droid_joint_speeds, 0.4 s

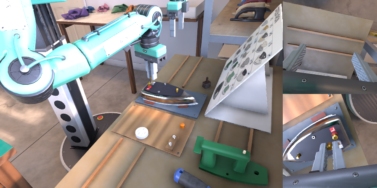R joints 22 40 -50 117 43 -98 1, 428 -198 901, 0 0 -100, -81 59 0, 11. L joints 82 23 -105 102 -101 74 -118, 515 44 987, -1 0 -100, 33 94 0, 91. Torso joints 801. Base. Camera 528 -794 1254, -20 79 -58, 98 17 -11

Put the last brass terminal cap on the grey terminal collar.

[-0.03, -0.11, -0.09, -0.09, -0.12, 0.06, 0.03, 0.94, 0.00, 0.00, 0.00, 0.00, 0.00, 0.00, 0.00, 0.17, 0.000, 0.000, 0.000, 0.000]
